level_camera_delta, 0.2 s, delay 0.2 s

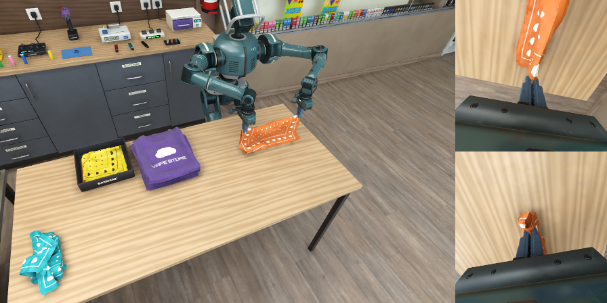R 144 954 1090, -1 100 0, -42 0 91, 2. L 462 955 1240, 0 100 -1, -42 1 91, 2. Base. Camera 1102, 4 72 70, 100 -6 0

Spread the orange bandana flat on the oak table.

R484537535503500502498 L484537535503500501498 B500500500
